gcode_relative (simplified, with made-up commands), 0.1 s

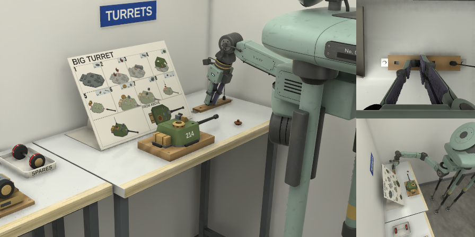R 818 -279 36, 34 4 -94, 12 -99 0, 20. Base. Camera -461 989 612, 71 -61 -34, -65 -76 2

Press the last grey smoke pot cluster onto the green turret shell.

G91 G1 X0.0 Y0.0 Z0.0 A0.0 B0.0 C0.0 S0.2
